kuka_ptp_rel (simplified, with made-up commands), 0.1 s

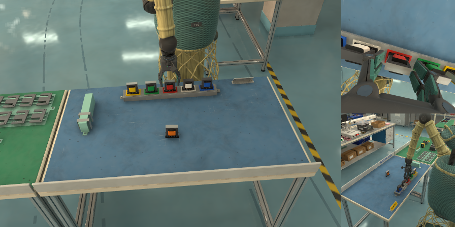R joints 149 1 3 138 -17 -10 24, 495 -206 91, 1 -1 -100, -10 -100 1, 74. Torso joints 614. Base. Camera 1687 -350 1027, -71 8 -70, 15 99 -4

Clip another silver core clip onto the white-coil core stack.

PTP_REL {A1 0.86, A2 0.18, A3 0.09, A4 0.23, A5 0.05, A6 -0.62, A7 -0.06}
